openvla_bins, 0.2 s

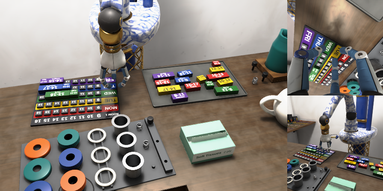R -107 -48 1004, -2 72 69, 14 69 -71, 38, tips 0 -36 147, 19 11 147, -20 11 147. Base. Camera 706, 1 -75 -66

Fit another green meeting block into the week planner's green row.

174 127 130 128 128 128 68 128 128 128 128 128 128 128 128 128 128 128 128
